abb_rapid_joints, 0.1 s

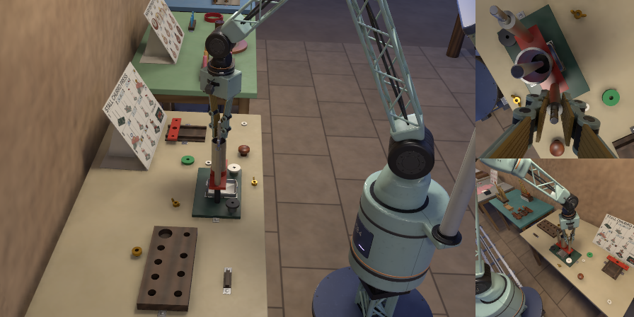R joints 31 23 114 0 44 -70, 585 -330 227, 0 0 -100, 64 -77 0, 21. Torso joints 26. Base. Camera 932 1166 1185, -22 -79 -57, -97 24 4
MoveAbsJ [30.8,22.6,114.0,0.1,43.6,-70.5], vmax, fine, tool0;
g_MoveTo 20.6;
Set_torso [26.0];
Set_base [0.0,0.0,0.0];

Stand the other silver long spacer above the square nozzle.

MoveAbsJ [30.8,22.4,114.5,0.1,42.8,-70.5], vmax, fine, tool0;
g_MoveTo 33.9;
Set_base [0.1,0.1,0.0];
